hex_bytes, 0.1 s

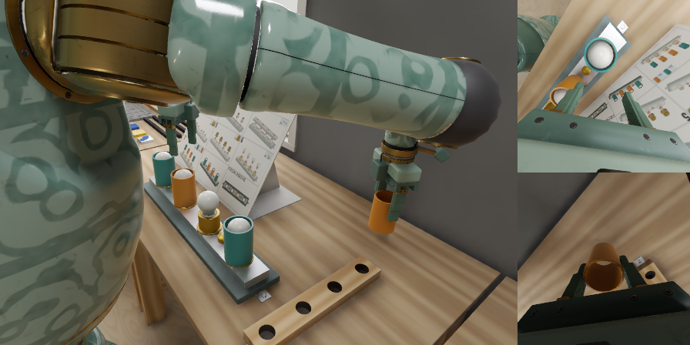R 290 407 606, 2 100 1, 14 0 -99, 56. L -187 346 782, 0 100 0, 40 0 92, 71. Base. Camera 1298, 1 48 88, 100 -2 0

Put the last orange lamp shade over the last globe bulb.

6B77EF7727F97FB7C28698008008008008008005B9800800800
